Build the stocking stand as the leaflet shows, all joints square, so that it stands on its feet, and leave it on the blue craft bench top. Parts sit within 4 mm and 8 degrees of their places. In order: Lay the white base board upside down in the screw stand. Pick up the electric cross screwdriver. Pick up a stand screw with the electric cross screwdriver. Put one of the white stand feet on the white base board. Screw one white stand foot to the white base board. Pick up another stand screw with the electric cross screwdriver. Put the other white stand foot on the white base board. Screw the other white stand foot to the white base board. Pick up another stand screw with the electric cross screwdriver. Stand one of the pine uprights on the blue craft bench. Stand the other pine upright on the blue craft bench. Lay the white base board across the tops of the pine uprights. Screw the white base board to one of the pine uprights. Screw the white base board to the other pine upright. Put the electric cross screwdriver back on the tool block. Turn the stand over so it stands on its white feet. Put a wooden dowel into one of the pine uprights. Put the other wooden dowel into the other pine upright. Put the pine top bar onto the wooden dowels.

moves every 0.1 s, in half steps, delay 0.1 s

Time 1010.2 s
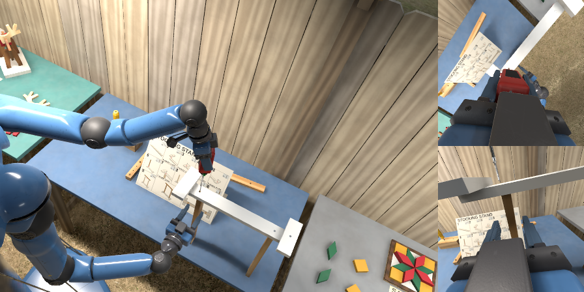C551 R526801416547500588588500453049e420799352 L529736423530595502504501400046e442719428

R522498539 L498506499
R519500532 L498504499
R515500527 L498502499
R512498525 L498500499
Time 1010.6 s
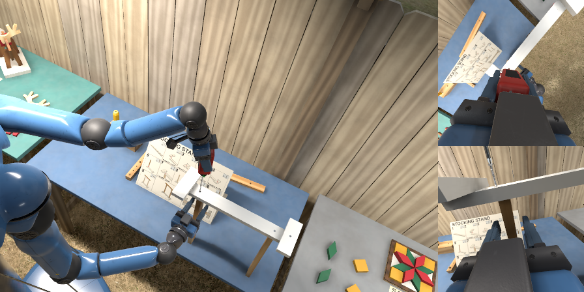C551 R531801424548499588588500452049e425799354 L529738423530596502504501400046e442720428

R508498517
R505498511
hold
hold
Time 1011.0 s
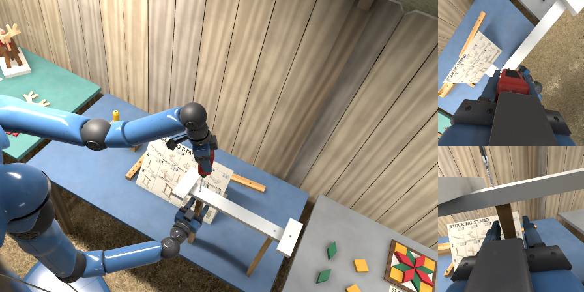C551 R533801428548499588588500452049e428799354 L529738423530596502504501400046e442720428

R498500499500502500460
R498500499500502500460
R497498501500500500460
hold
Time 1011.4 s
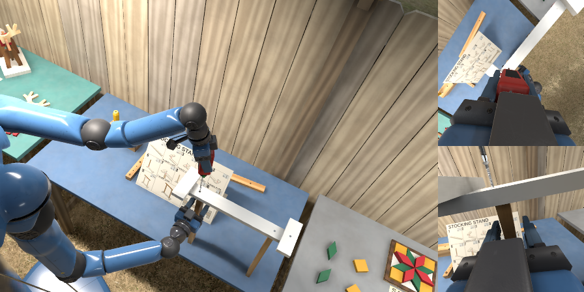C551 R533801428549499587587500451042e427799354 L529738423530596502504501400046e442720428

R500498500500500500465
hold
R500500500498500499500 L497498501
hold
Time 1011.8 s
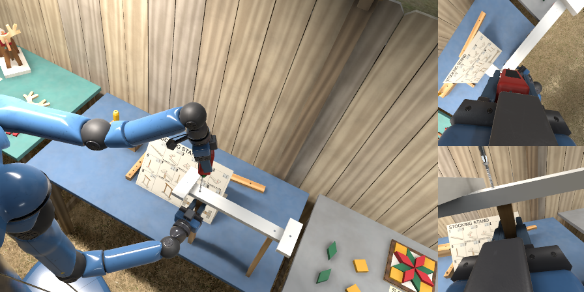C551 R533801428548499588588501452023e427799354 L529738423530595502504501400046e442721428

hold
hold
hold
hold
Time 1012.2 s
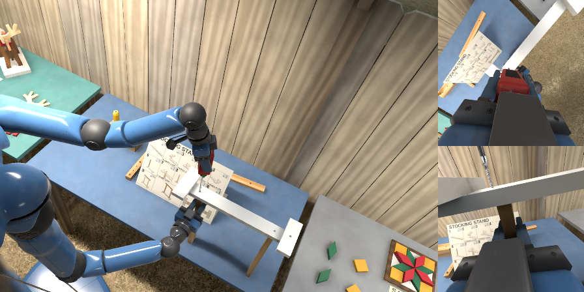C551 R533801428548500588588501452023e427799354 L529738423530595502504501400046e442721428

L500498500
L500502500
L500506500
L500508500
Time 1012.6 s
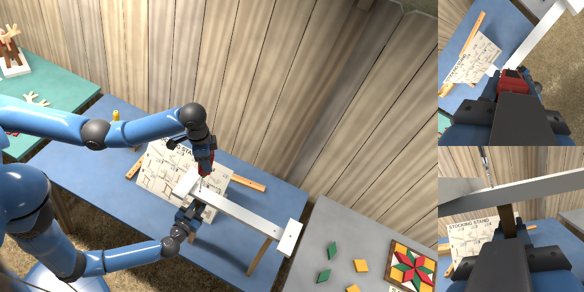C551 R533801428548500588588501452023e427799354 L529739423530596502504501400046e442721428

R498498499 L503504499
R498496499 L504500498
R497494501
R494494501
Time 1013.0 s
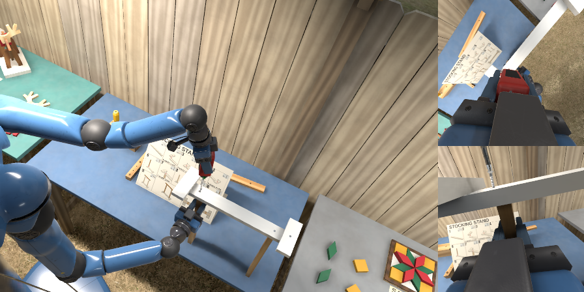C551 R533801428548500588588500452023e427799354 L530740423529596502504501400046e442721428

R492494502 L498498499
R490494500
R490494500
R491494503
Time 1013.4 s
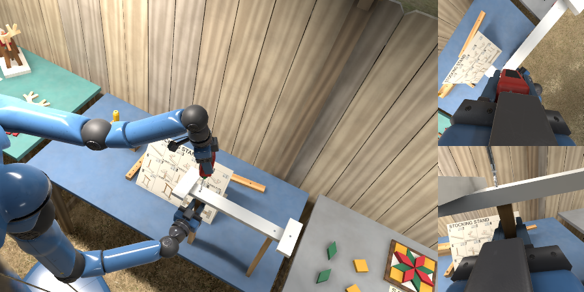C551 R531801428548500588588500452023e426799354 L530740423529596502504501400046e442720428

R491496503
hold
R494498501
R496500499
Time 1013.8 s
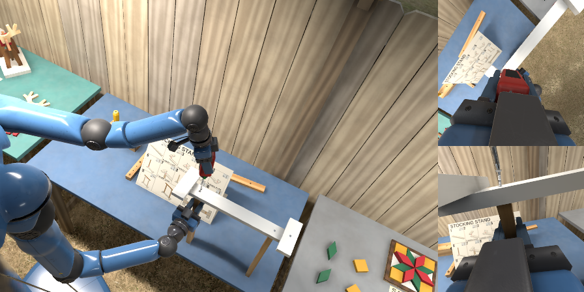C551 R530801428548500588588500452023e425799354 L530740423529596502504501400046e442720428

hold
L498496499
hold
hold
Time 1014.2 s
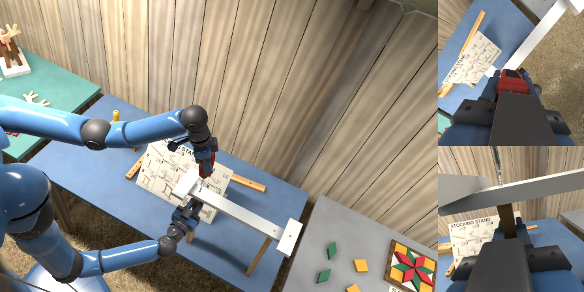C551 R530801428548500588588500452023e425799354 L530740423529596502504501400046e442720428

L499496502
R497500501 L498496503
hold
R497500501
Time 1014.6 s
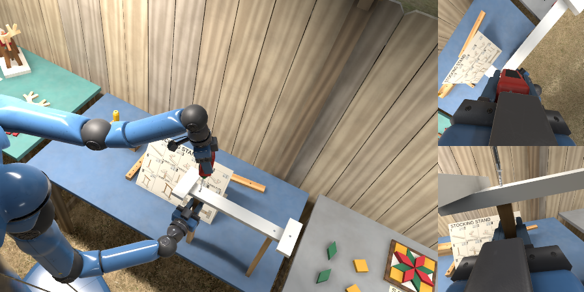C551 R530801429548500588588500452023e425799354 L530740423529596502504500400046e442721428

R496500499 L500498500
hold
R497500501
hold
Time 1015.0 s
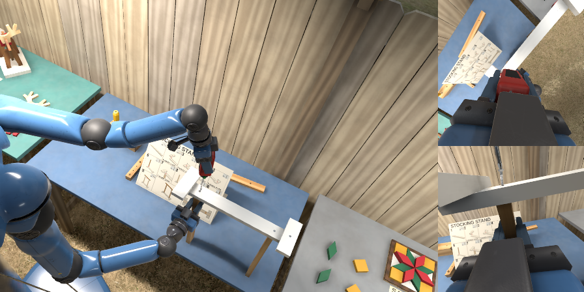C551 R530801428548499588588499452023e425799354 L530740423529596502504501400046e442721428

hold
L497498501
L496498499
L496498499
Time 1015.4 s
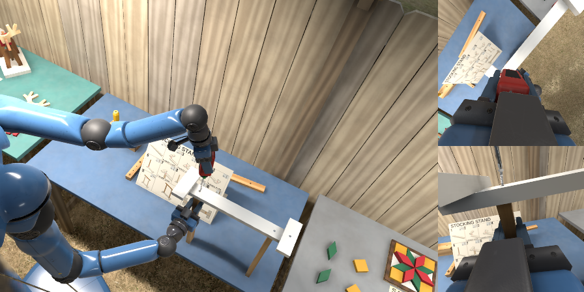C551 R530801429548500588588499452023e425799354 L530740423530596502504501400046e442721428

L494498498
L496498499
hold
hold
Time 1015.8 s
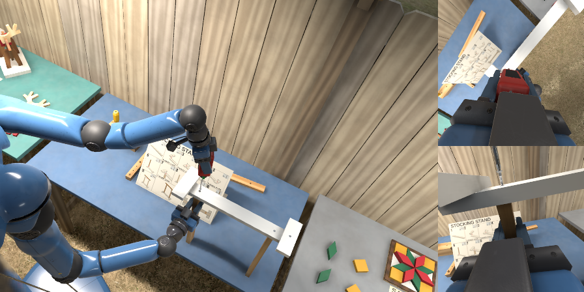C551 R530801429548500588588499452023e425799354 L529741423530596502504501400046e442722428

hold
L497498501
L497500501
L497502501
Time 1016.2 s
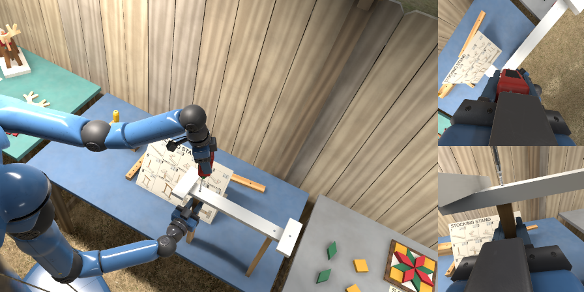C551 R530801429548500588588499452023e425799354 L529741423530596502504501400046e441723428

L497502501
hold
hold
hold
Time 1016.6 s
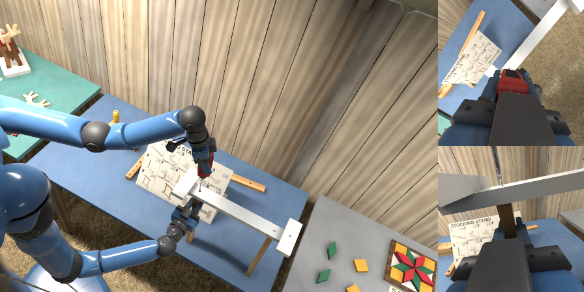C551 R529801429548500588588500452023e425799354 L529741423530595502504501400046e441723428

L500502500
L500508500
L499514502
L499516502
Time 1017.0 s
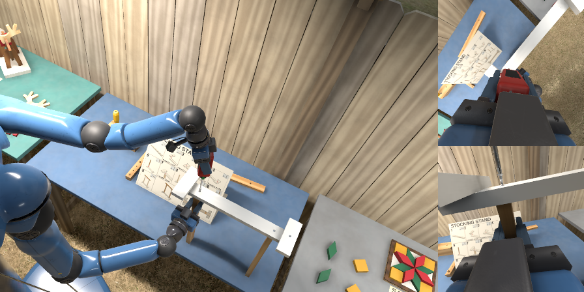C551 R529801429548500588588499452023e425799354 L529741423530595502504500400046e441724428

L499518502
L500520500
L500522500
hold
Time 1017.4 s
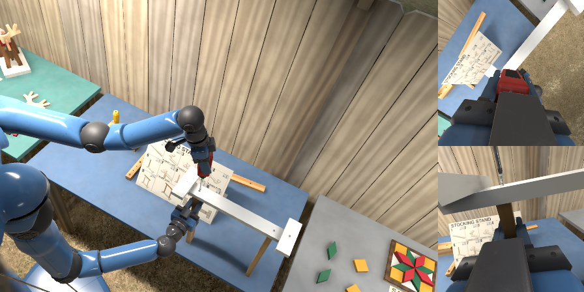C551 R529801429548500588588499452023e425799354 L529741423531595502505501400046e441724428

L500524500
hold
hold
hold
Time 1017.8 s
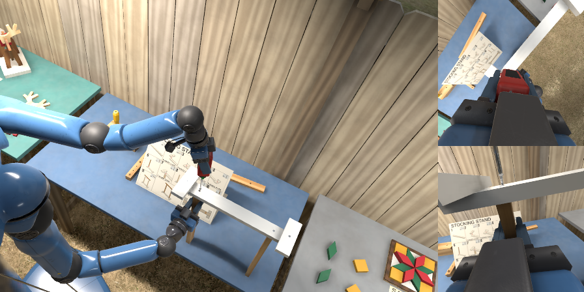C551 R529801428548500588588499452023e425799354 L529741423531595503505501400046e441725428

hold
hold
hold
hold
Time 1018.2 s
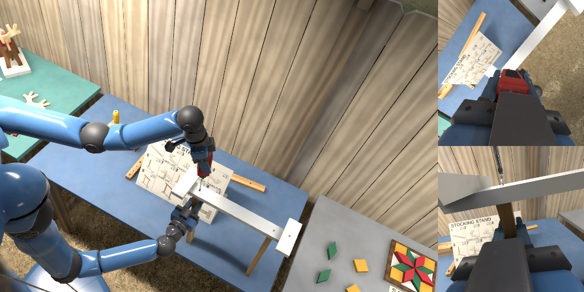C551 R529801429548500588588499452023e425799354 L528741423531595502505501400046e441725428

L503524499499500504500
hold
hold
hold
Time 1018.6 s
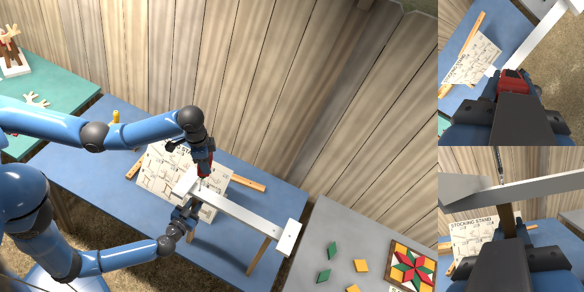C551 R529801429548500588588499452023e425799354 L528741423531595502505500400046e441724428

hold
hold
L500512500
L498502499
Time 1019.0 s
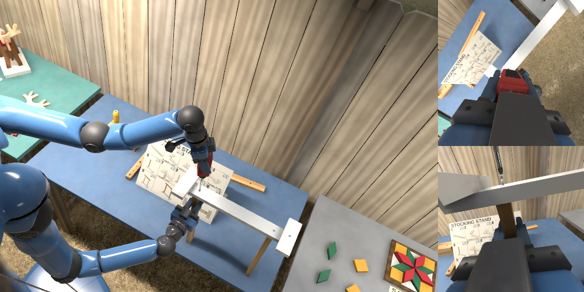C551 R529801429548500588588499452023e425799354 L528742423530595502505500400047e441724428

L500498500
L500496500
L498494499
L498492499
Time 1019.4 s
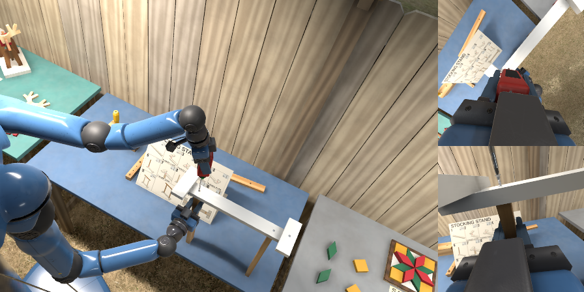C551 R530801429548500588588500452023e425799354 L529742423529596502505500400046e441723428

hold
hold
hold
hold
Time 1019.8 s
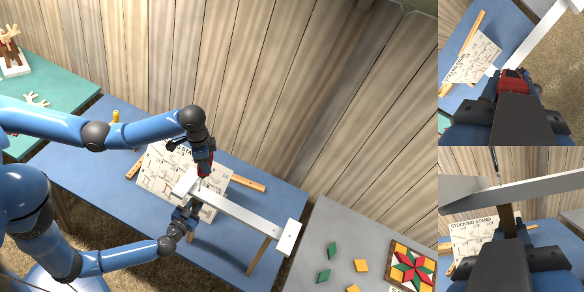C551 R530801429548500588588500452023e425799354 L529741423529596502505500400046e441723428

L501496498
R497500501 L502494497
hold
R496500502
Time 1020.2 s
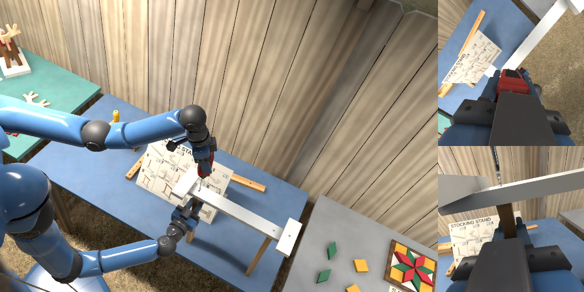C551 R529801429548500588588500452023e424799354 L529741423529596502505501400046e442722428

hold
hold
R497500501
hold
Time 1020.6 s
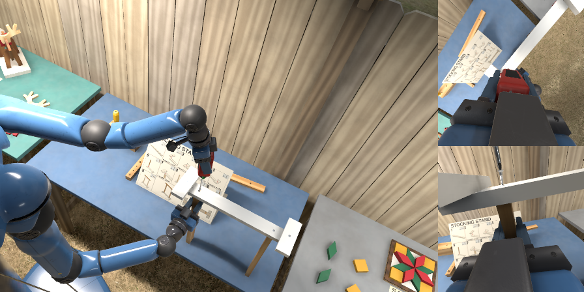C551 R529801429548500588588499452023e424799354 L529740423529596502505501400046e442722428

hold
L498498503
L497498505
hold
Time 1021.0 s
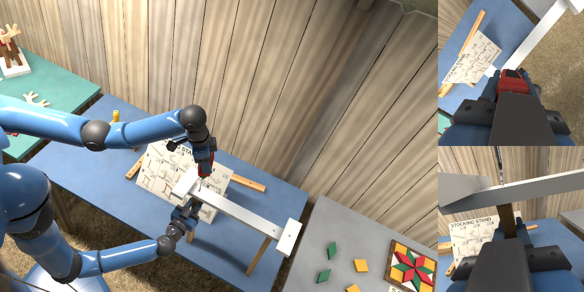C551 R529801429548500588588499452023e424799354 L529741423529596502505500400046e442722428

hold
L497498501
hold
hold
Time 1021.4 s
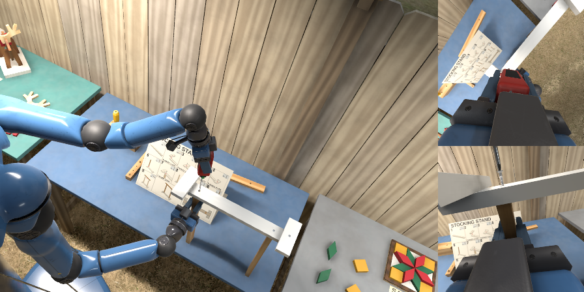C551 R529801429548500588588499452023e424799354 L529741423529596502505500400046e441723429

hold
L497498501
L497500501
L497502501
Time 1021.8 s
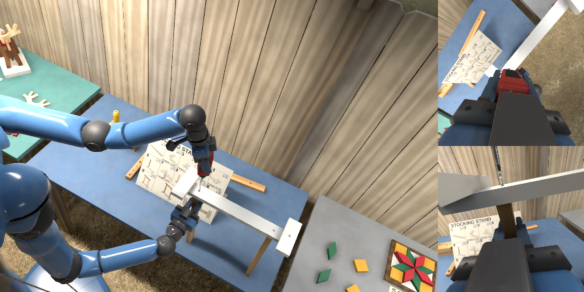C551 R529801429548500588588499452023e424799354 L529741423529596502505500400046e441723429

hold
L497500501
hold
hold
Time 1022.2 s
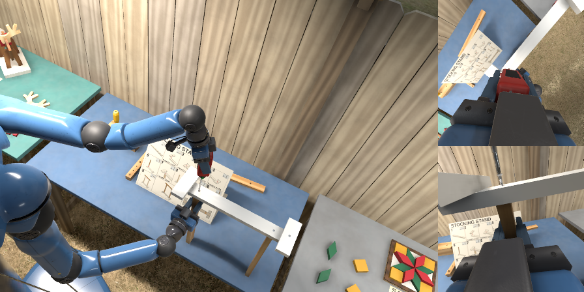C551 R529801429548500588588499452023e424799354 L528742423529596502505500400046e441724429

hold
L500496500
L500492500
L497492501
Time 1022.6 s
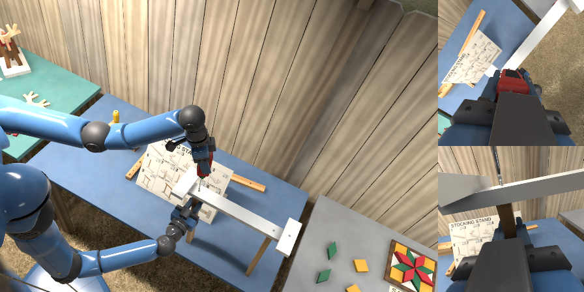C551 R529801429548500588588499452023e424799354 L529741423529596502505500400046e441723429

L496494499
hold
L497496501
R502500501
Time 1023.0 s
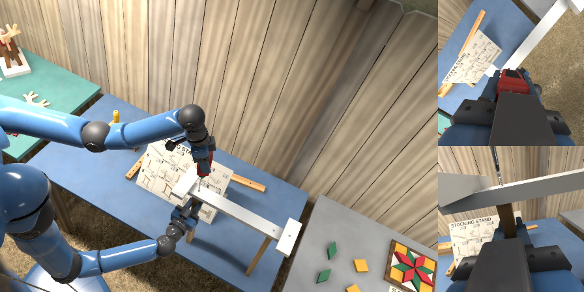C551 R529801429548500588588499452023e424799354 L528741423529596502505500400046e441724429

hold
L500498500
L503498499
hold
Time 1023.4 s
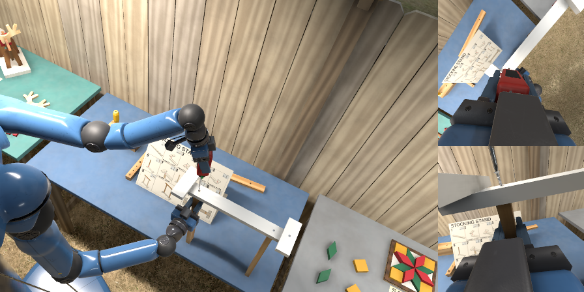C551 R529801429548500588588499452023e424799354 L528741423529596502505500400046e441723429

hold
hold
hold
hold
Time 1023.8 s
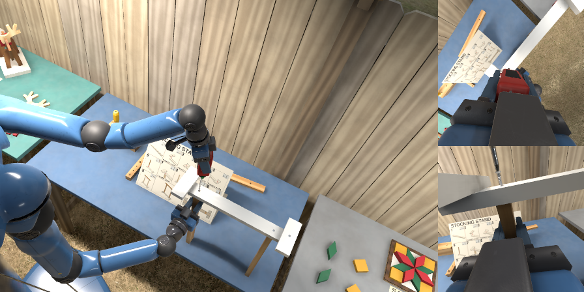C551 R529801429548500588588499452023e424799354 L528741423529596502505500400046e441723429

L497498501
hold
R502500501
hold
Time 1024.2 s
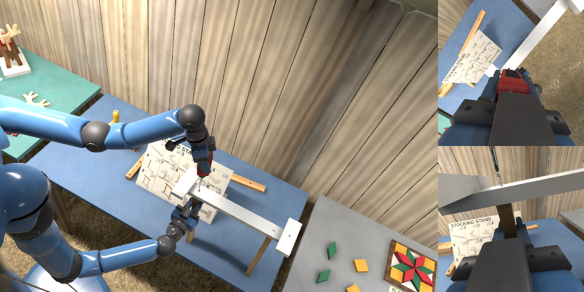C551 R529801429548500588588500452023e425799354 L528741423529596502505500400046e441723429

hold
hold
L502498501
L503500502
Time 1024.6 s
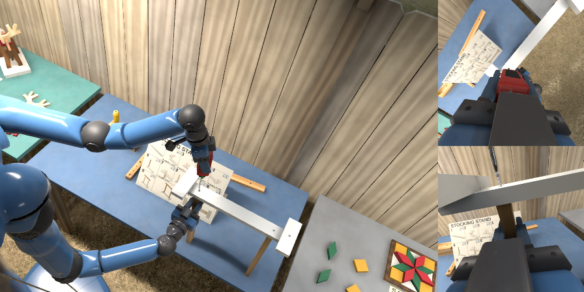C551 R529801429548500588588500452023e425799354 L528741423529596502505500400046e441723429

L502502501
L500504500
hold
hold
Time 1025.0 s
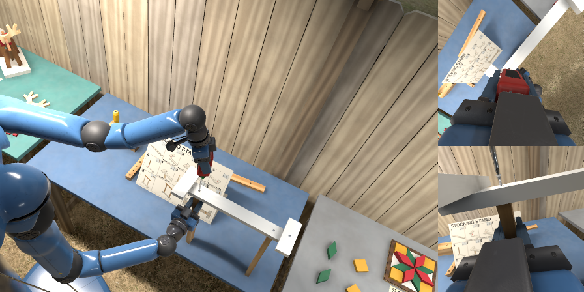C551 R529801429548500588588500452023e425799354 L529742424529596502505500400046e441723429

hold
L500500500
L500506500
L499510502
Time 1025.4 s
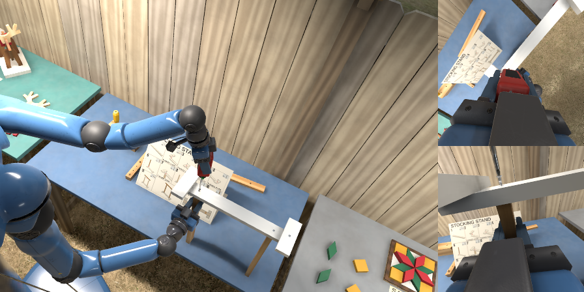C551 R529801429548500588588500452023e425799354 L529742424529596502505500400046e441724429

L497516501
L499518502
L501520503
L501522503
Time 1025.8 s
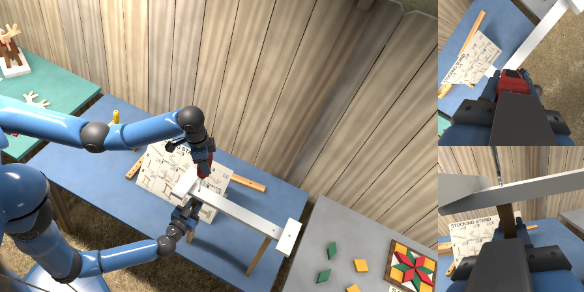C551 R529801429548500588588499452023e425799354 L528742423530595502505500400046e441724429

L503524502
L503524502
hold
hold
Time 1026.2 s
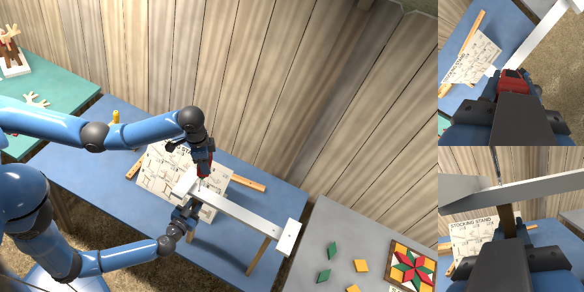C551 R529801429549500587587499451023e425799354 L528742423530595502505500400046e441725429

hold
L503522502
hold
L503522502
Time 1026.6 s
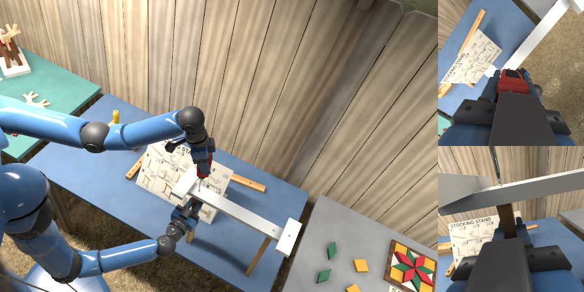C551 R529801429549500587587499451023e425799354 L528743424530596502505500400046e441725429

hold
hold
hold
hold
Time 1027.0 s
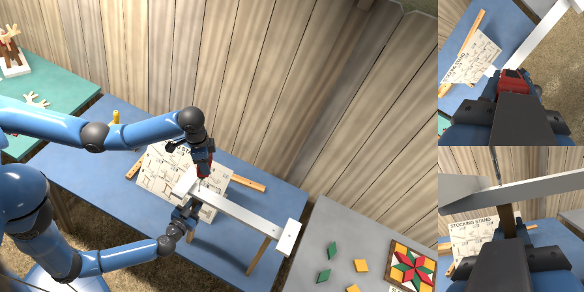C551 R529801429549500587587500451023e425799354 L528743424530596502505500400046e441725429

L502522501
L502526501
L502528501
L503530502
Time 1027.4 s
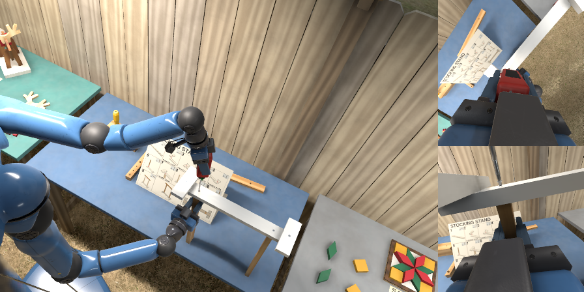C551 R529801429549500587587499451023e425799354 L528743423530595502505500400046e441726429

hold
L504532505
L504532505
L505534503
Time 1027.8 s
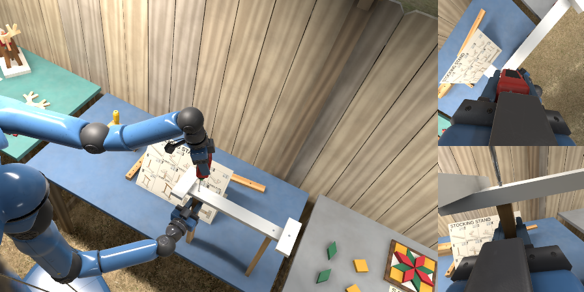C551 R529801429549500587587499451023e425799354 L528744424530595501505500400046e441726429

hold
hold
L505534503
hold
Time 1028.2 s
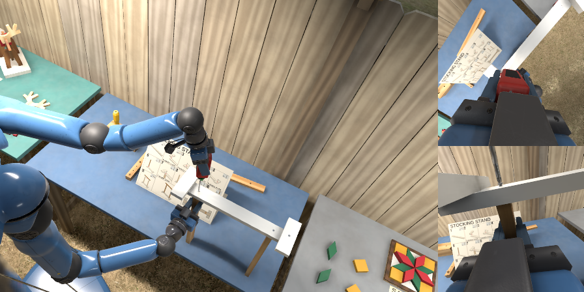C551 R529801429549500587587499451023e425799354 L528744424530595501506500400046e441726429

hold
L505534503
hold
hold
